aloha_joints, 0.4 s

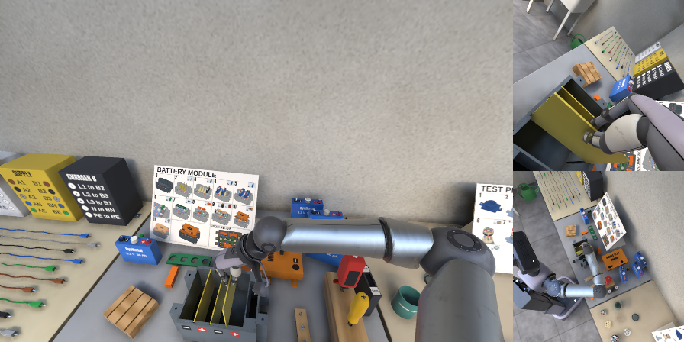R joints 106 59 73 123 -88 -47 5, 428 -53 172, -1 -2 -100, 51 86 -2, 0, tips 13 33 105, 20 43 106, 5 45 104, -8 36 47. Torso joints 823. Base. Head -18 32. Camera 136 -29 669, 81 -26 -53, -30 -95 0
[1.855, 1.027, 1.269, 2.155, -1.528, -0.820, 0.088, 0.00, 0.013, 0.033, 0.105, 0.020, 0.043, 0.106, 0.005, 0.045, 0.104, -0.008, 0.036, 0.047, 0.823, 0.000, 0.000, 0.000, -0.310, 0.554]

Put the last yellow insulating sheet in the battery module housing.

[1.765, 1.025, 1.230, 2.136, -1.603, -0.736, 0.069, 0.00, 0.017, 0.050, 0.098, 0.019, 0.039, 0.103, 0.005, 0.038, 0.101, -0.008, 0.036, 0.047, 0.823, 0.000, 0.000, 0.000, -0.310, 0.554]
